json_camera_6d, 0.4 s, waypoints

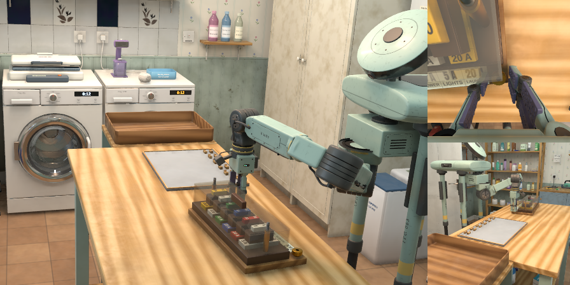R 76 170 1786, -6 96 28, -30 -29 91, 38. Base. Camera 708, 6 -96 -28
{"arm": {"position": [0.076, 0.170, 1.786], "rotation": [-0.953, 0.026, -0.303, -0.298, -0.290, 0.910], "gripper": 0.038}, "base": [0.000, 0.000, 0.000]}

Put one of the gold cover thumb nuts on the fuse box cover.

{"arm": {"position": [0.076, 0.170, 1.786], "rotation": [-0.953, 0.026, -0.303, -0.297, -0.290, 0.910], "gripper": 0.017}, "base": [0.000, 0.000, 0.000]}
